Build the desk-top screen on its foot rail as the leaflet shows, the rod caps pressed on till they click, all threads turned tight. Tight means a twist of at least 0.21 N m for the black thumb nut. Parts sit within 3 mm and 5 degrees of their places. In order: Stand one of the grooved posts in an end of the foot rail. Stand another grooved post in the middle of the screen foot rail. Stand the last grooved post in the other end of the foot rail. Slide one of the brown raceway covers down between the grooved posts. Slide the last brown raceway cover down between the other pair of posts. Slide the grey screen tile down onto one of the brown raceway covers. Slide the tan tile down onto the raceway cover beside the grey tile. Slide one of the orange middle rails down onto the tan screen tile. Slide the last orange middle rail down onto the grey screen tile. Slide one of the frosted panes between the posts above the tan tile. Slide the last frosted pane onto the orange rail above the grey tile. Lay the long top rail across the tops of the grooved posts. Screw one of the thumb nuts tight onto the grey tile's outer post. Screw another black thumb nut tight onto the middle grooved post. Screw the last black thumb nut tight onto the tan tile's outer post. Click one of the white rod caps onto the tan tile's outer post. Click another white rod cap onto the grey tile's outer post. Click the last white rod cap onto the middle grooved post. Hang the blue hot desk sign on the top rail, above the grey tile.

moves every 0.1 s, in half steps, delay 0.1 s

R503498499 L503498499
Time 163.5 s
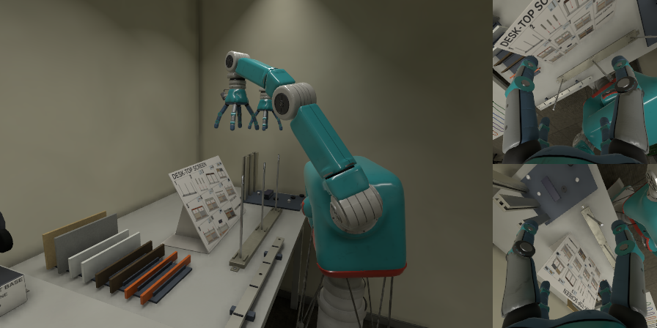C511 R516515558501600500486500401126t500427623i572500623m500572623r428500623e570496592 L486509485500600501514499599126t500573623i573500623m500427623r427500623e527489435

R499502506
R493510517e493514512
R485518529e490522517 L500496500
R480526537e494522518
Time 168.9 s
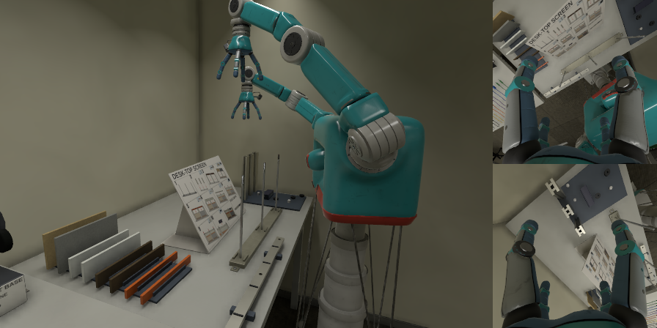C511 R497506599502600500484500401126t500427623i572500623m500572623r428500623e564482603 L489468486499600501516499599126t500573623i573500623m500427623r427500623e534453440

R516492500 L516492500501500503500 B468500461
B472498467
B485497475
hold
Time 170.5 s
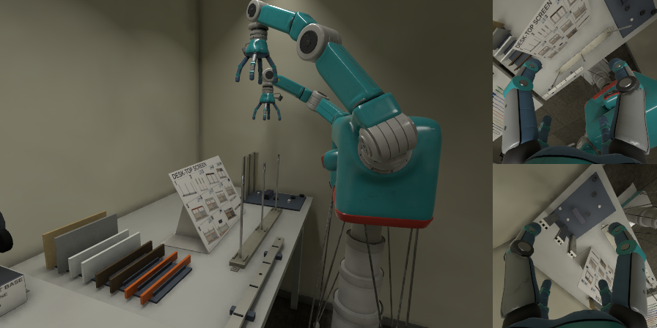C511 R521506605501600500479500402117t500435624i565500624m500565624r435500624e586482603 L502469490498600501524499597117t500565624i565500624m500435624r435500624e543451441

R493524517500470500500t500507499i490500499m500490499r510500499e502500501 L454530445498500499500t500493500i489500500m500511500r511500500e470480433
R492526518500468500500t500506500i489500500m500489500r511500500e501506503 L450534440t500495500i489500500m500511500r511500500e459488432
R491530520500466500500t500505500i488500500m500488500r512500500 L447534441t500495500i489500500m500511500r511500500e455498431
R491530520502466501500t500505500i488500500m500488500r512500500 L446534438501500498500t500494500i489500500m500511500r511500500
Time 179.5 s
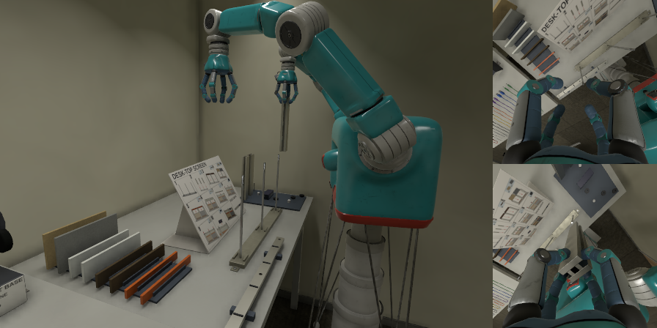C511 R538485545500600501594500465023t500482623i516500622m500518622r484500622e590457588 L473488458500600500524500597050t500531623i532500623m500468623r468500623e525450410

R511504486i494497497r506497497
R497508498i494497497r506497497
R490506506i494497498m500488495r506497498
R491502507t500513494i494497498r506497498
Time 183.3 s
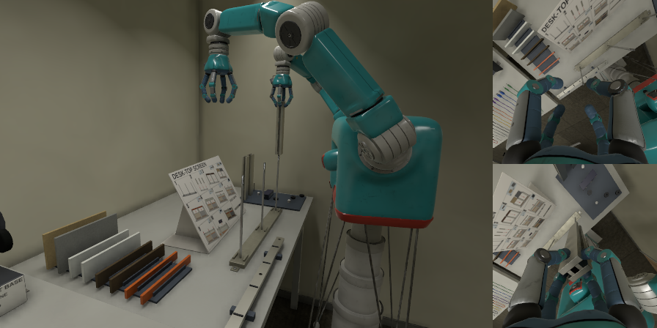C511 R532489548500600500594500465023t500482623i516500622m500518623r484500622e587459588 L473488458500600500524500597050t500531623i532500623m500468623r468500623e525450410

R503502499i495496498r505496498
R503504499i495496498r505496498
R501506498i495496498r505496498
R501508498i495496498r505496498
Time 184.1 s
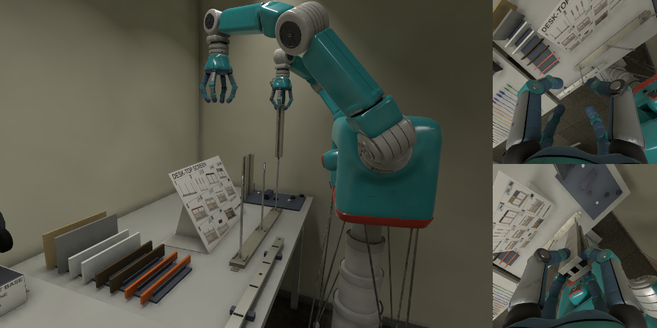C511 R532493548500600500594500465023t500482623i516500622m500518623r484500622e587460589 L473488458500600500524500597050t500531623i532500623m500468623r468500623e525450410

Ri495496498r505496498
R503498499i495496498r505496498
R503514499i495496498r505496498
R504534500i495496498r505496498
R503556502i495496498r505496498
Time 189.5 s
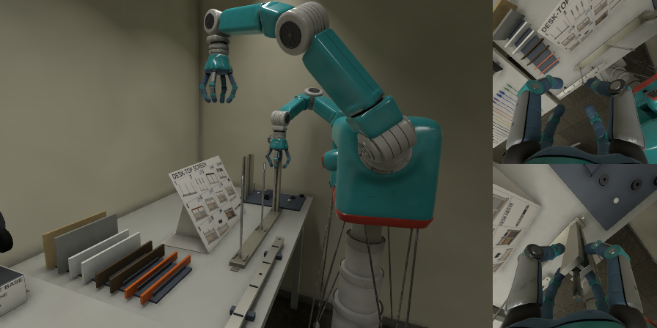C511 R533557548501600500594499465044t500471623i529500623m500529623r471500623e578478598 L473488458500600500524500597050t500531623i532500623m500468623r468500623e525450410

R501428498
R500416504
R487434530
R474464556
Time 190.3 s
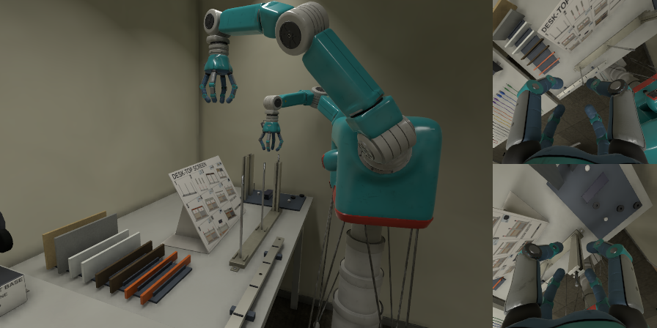C511 R522541569500600500594499465050t500468623i532500623m500532623r468500623e587477601 L473488458500600500524500597050t500531623i532500623m500468623r468500623e525450410

R457508588e491516507
R457510588e486516504
R458510587e481514500
R459508585
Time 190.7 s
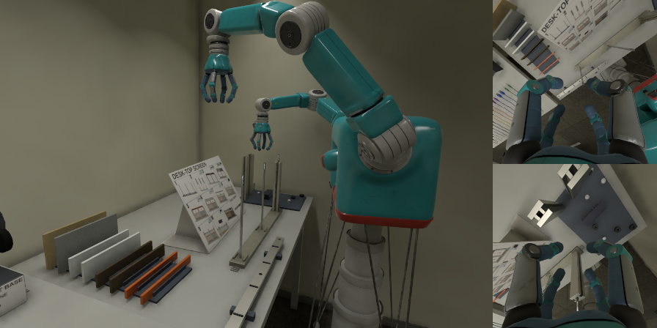C511 R514543586501600500594499465050t500468623i532500623m500532623r468500623e584480601 L473488458500600500524500597050t500531623i532500623m500468623r468500623e525450410

R462506580501498503500
R467508571
R474506556
R480502542
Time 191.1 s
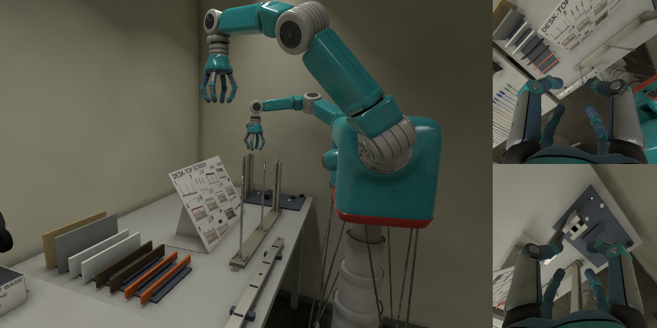C511 R505546603500600500594500466050t500468623i532500623m500532623r468500623e578484601 L473488458500600500524500597050t500531623i532500623m500468623r468500623e525450410

R484500530
R490498522
R496498511
hold
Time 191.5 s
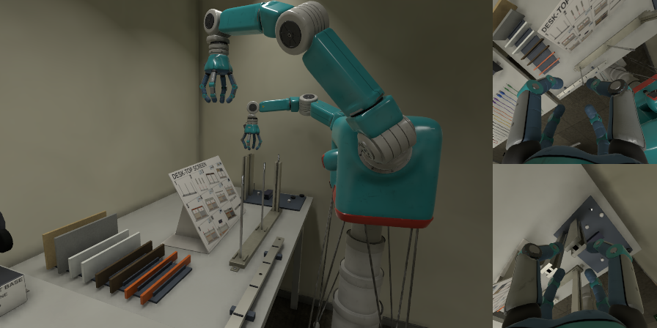C511 R502546610500600500594500466050t500468623i532500623m500532623r468500623e574486600 L473488458500600500524500597050t500531623i532500623m500468623r468500623e525450410

hold
hold
hold
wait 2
R502516501498502499500
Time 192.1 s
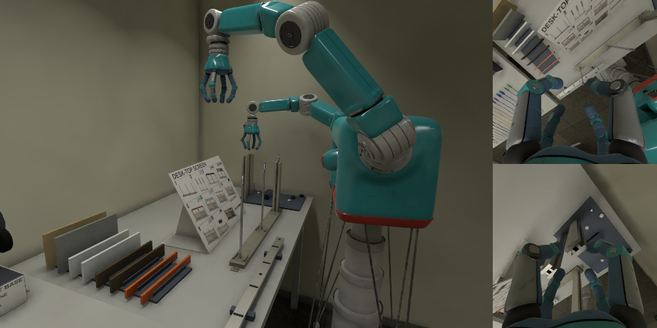C511 R502546610499600500594501466050t500468623i532500623m500532623r468500623e574486600 L473488458500600500524500597050t500531623i532500623m500468623r468500623e525450410

R502534501498504499500
R502538501
R503534499
R503528499
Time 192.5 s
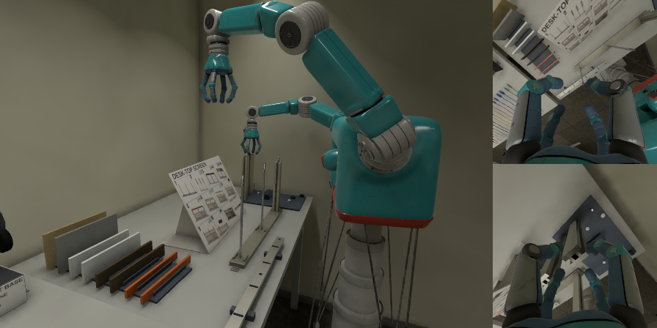C511 R502554610500600499593500464050t500468623i532500623m500532623r468500623e573488600 L473488458500600500524500597050t500531623i532500623m500468623r468500623e525450410

R502522501
R500514500
R501510498
hold
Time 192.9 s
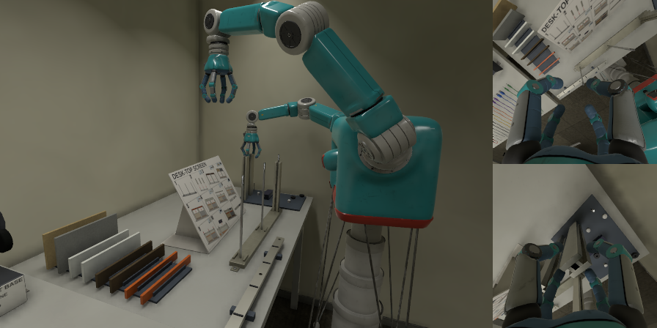C511 R502558610500600500593500464050t500468623i532500623m500532623r468500623e573491601 L473488458500600500524500597050t500531623i532500623m500468623r468500623e525450410

hold
hold
Rt500508500i492500500m500492500r509500500
Rt500512500i488500500m500489500r512500500
Rt500512500i488500500m500489500r512500500
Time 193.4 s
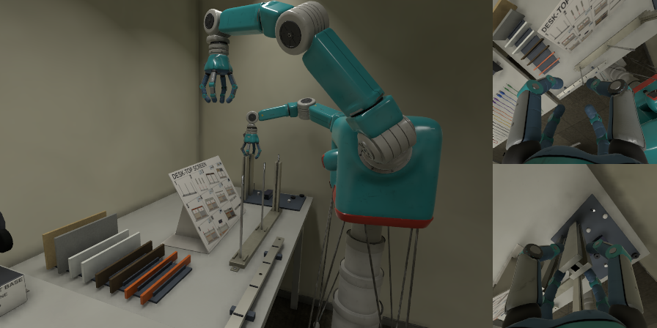C511 R502559610500600500593500464043t500472623i529500623m500529623r472500623e573491601 L473488458500600500524500597050t500531623i532500623m500468623r468500623e525450410

Rt500508500i489500500m500489500r511500500
Rt500503499i495500498m500495499r505500498
Rt500505497i491500495m500493496r509500495
Rt500506496i489500494m500492495r511500494
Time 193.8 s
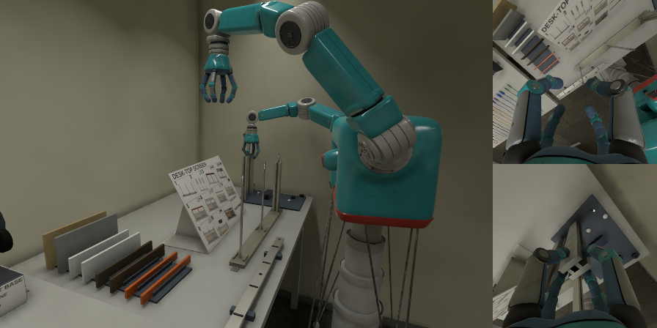C511 R502559610500600500593500464026t500480623i521500624m500520623r479500624e573491601 L473488458500600500524500597050t500531623i532500623m500468623r468500623e525450410

hold
Rt500508497i488500495m500491496r512500495
hold
Rm500490496
hold
Rr512500495
Rt500508496
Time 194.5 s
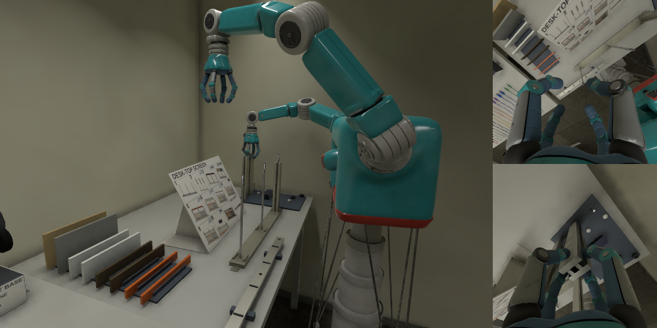C511 R502559610500600500593500464023t500482623i519500622m500519622r481500622e573491601 L473488458500600500524500597050t500531623i532500623m500468623r468500623e525450410

hold
R503494499r508500496
hold
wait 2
R503482499
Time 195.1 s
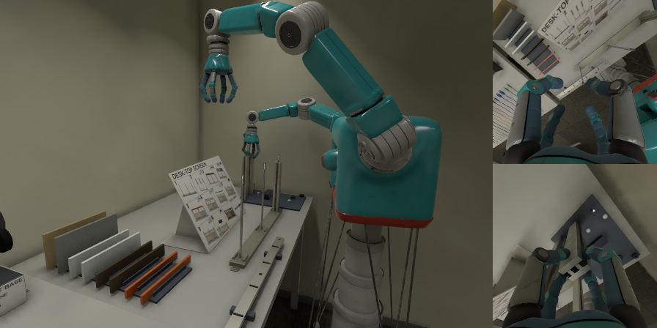C511 R502559610500600500593500464023t500482622i517500622m500519622r484500622e573491601 L473488458500600500524500597050t500531623i532500623m500468623r468500623e525450410

R503466499t500509496m501489495r507499497
R503452499i492499497
R501440498e501476491
R502420497e500468488
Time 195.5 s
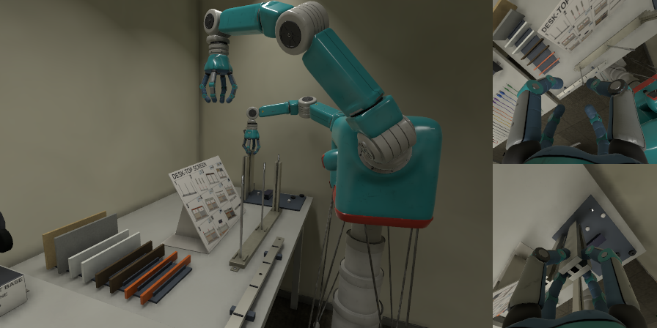C511 R502552610500600499593500464023t500482622i517500622m500519622r484500622e574489601 L473488458500600500524500597050t500531623i532500623m500468623r468500623e525450410

R503404495e501464487
R505394491
R506392490
R505392487
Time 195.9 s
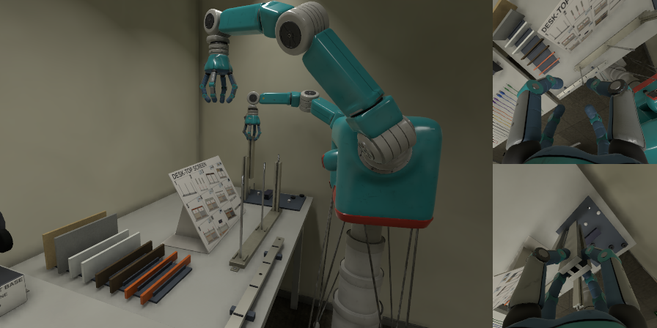C511 R502531609500600500593500464023t500482622i517500622m500519622r484500622e574481598 L473488458500600500524500597050t500531623i532500623m500468623r468500623e525450410

R504392486
R504392486
R507396481
R510408459
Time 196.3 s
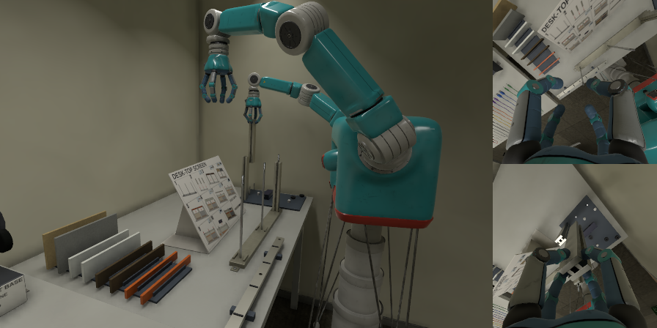C511 R503508606500600499593500464023t500482622i517500622m500519622r484500622e572474593 L473488458500600500524500597050t500531623i532500623m500468623r468500623e525450410

R514424436501500498500
R518450415
R519472402i493499497m501489495r506499498e523474493
R521484398e522476494
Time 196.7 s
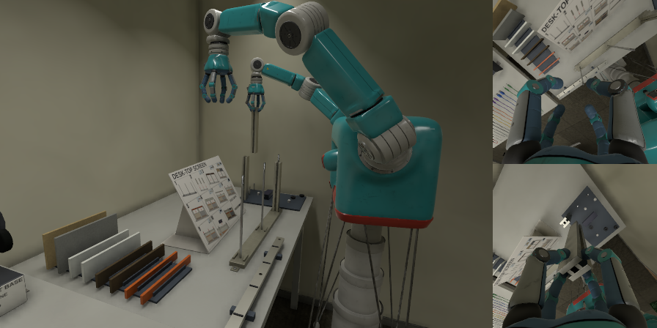C511 R505495591500600500593500464023t500482622i517500622m500519622r484500622e573467588 L473488458500600500524500597050t500531623i532500623m500468623r468500623e525450410

R522486397e515480490
R522486397i493499497m501489495r507499497e508480486
R520486396
R520484396
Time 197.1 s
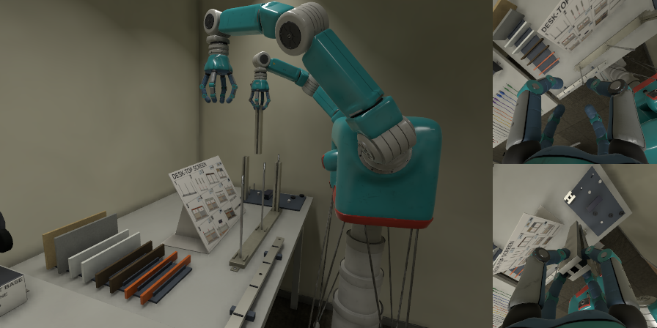C511 R510493565500600500593500464023t500482622i517500622m500519622r484500622e576461585 L473488458500600500524500597050t500531623i532500623m500468623r468500623e525450410

R522486397
R521486398
R521486398i493499497m501489495r506499497
R520486396i493499497m501489495r506499497e488472458
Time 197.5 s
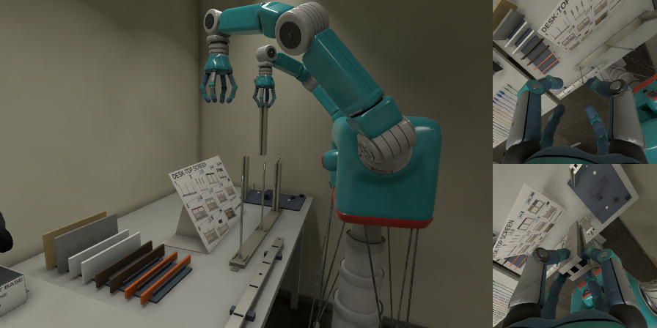C511 R514491545500600500593500464023t500482622i517500622m500519622r484500622e575458580 L473488458500600500524500597050t500531623i532500623m500468623r468500623e525450410

R520486396500498500500t500510495i493499497m501489495r506499497e486470452
R522486397i493499497m501489495r506499497e484474449
R521486398i493499497m501489495r506499498e483476446
R521486398i493499497m501489495r506499498
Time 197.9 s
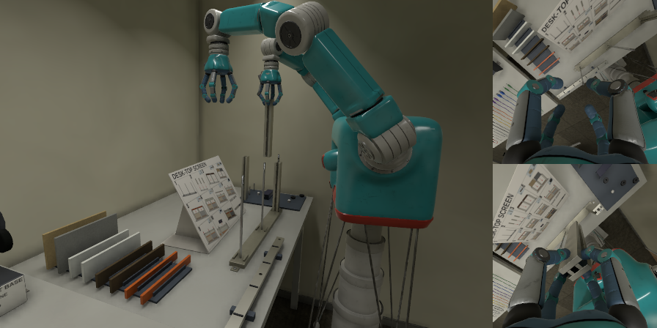C511 R518488523501600500594500465023t500482622i517500622m500519622r484500622e571452570 L473488458500600500524500597050t500531623i532500623m500468623r468500623e525450410

R519486397i493499497m501489495r506499498
R521486398i493499497m501489495r506499497
R520488403i493499497m501489495r506499497
R514490418i493499497m501489495r506499497
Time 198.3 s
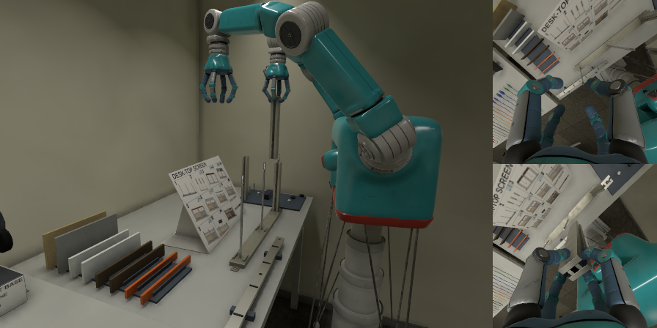C511 R522486500501600500594500465023t500482622i517500622m500519622r484500622e567447556 L473488458500600500524500597050t500531623i532500623m500468623r468500623e525450410

R506494439i493499497m501489495r506498497
R493500468i493498497m501489495r506498498
R482504492i493498497m501489495r506498498
R481506505i493498497m501489495r506498498
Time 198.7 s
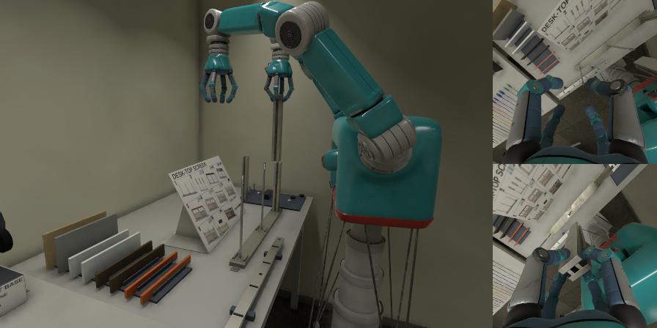C511 R521486489501600500594499465023t500482622i517500622m500519622r484500622e564446546 L473488458500600500524500597050t500531623i532500623m500468623r468500623e525450410

R486504508i493498497m501489495r506498497
Ri493498497m501489495r506498497
Ri493498497m501489495r506498497
Ri493498497m501488495r506498498
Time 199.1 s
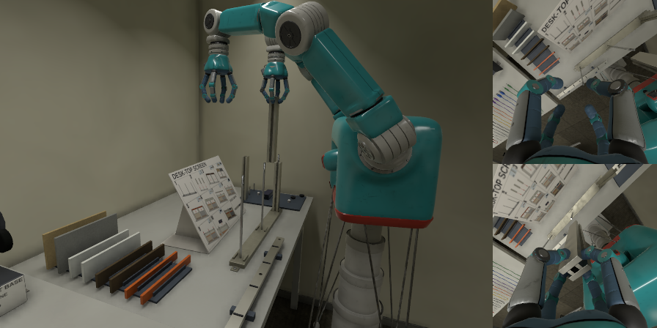C511 R518488490501600500594499465023t500482622i517500622m500519622r484500622e563447546 L473488458500600500524500597050t500531623i532500623m500468623r468500623e525450410

Ri493498497m501489495r506498498
Ri493498497m501489495r506498498
Ri493498497m501489495r506498497
Ri493498497m501489495r506498497
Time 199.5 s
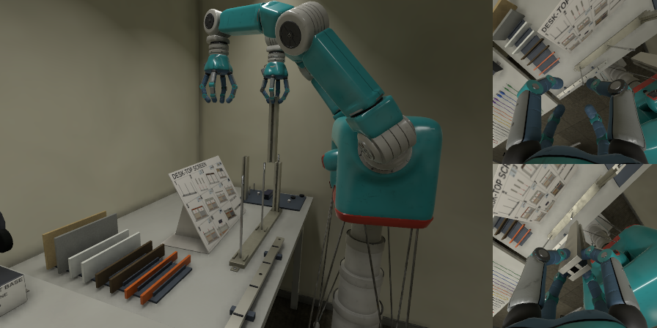C511 R518488490501600500594499465023t500482622i517500622m500518622r484500622e563447546 L473488458500600500524500597050t500531623i532500623m500468623r468500623e525450410

R503498499i493498497m501488495r506498497
Ri493498497m501488494r506498497
Ri493498497m501489495r506498498
Ri493498497m501489495r506498498
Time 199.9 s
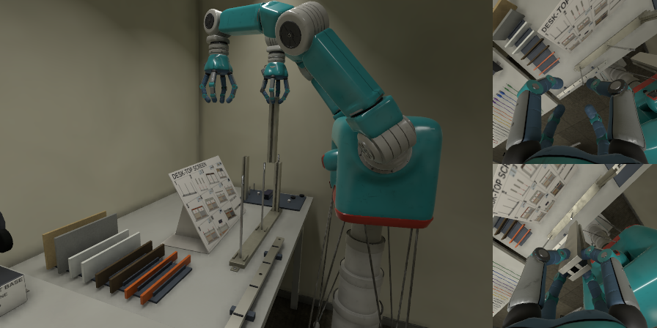C511 R518488490501600500594499465023t500482622i517500622m500518622r484500622e563447546 L473488458500600500524500597050t500531623i532500623m500468623r468500623e525450410

Ri493498497m501489495r506498498
Ri494498497m501489494r506498497
Ri494498497m501489495r506498497
Ri494498497m501489495r506498497
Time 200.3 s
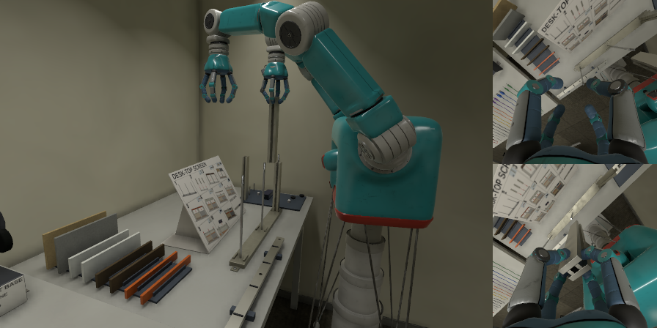C511 R518488490501600500594499465023t500482622i517500622m500518622r484500622e563447546 L473488458500600500524500597050t500531623i532500623m500468623r468500623e525450410

Ri493498497m501489495r505498498
Ri493498497m501489495r505498498
Ri494498498m501489495r505498498
Ri494498498m501489495r506498498
R496496502i494498498m501489495r506498498
R488498509i493498497m501489495r506498498
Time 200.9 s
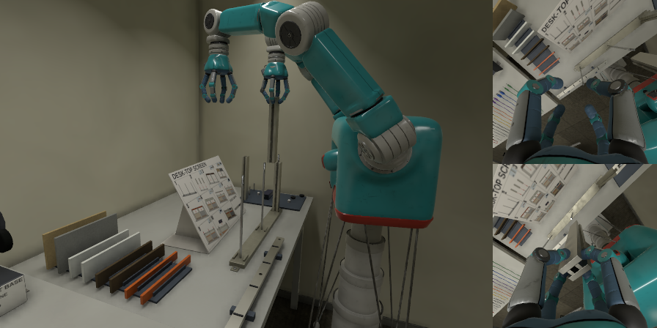C511 R518488490501600500594499465023t500482622i517500622m500518622r484500622e563447546 L473488458500600500524500597050t500531623i532500623m500468623r468500623e525450410

R481500512i493498497m501489495r505498498
R481500512i493498497m501489495r505498497
R485500510i494498497m501489495r506498497
R489498507i494498497m501489495r505498497
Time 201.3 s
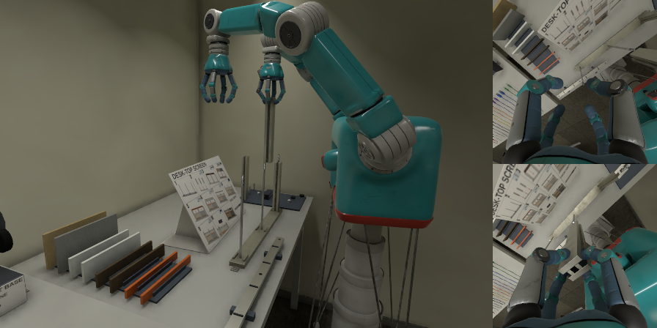C511 R515488492501600500594499465023t500482622i517500622m500518622r484500622e561449546 L473488458500600500524500597050t500531623i532500623m500468623r468500623e525450410

R492498505i494498497m501489495r505498498
R494498503i494498498m501489495r505498498
Ri494498498m501489495r505498498
Ri494498498m501489495r505498498
